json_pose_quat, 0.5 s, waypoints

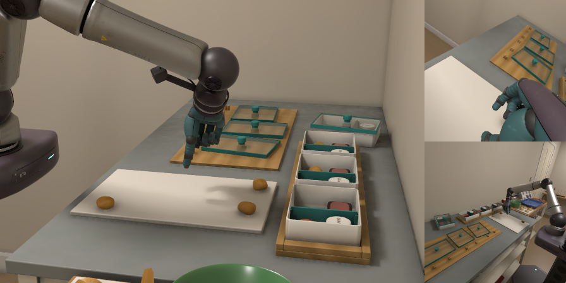R 502 24 947, -22 -7 -97, -18 98 -3, 23, tips 15 20 124, 15 73 126, 6 43 74, -9 40 66, -21 39 60. Base. Camera 793 -1044 1322, -21 93 -30, 98 22 0
{"arm": {"position": [0.502, 0.024, 0.947], "rotation": [0.115, 0.089, -0.989, 0.023], "gripper": 0.023, "thumb": [0.015, 0.020, 0.124], "index": [0.015, 0.073, 0.126], "middle": [0.006, 0.043, 0.074], "ring": [-0.009, 0.040, 0.066], "little": [-0.021, 0.039, 0.060]}, "base": [0.000, 0.000, 0.000]}

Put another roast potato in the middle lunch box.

{"arm": {"position": [0.366, -0.059, 0.936], "rotation": [0.031, 0.362, -0.930, 0.057], "middle": [0.006, 0.044, 0.074]}}
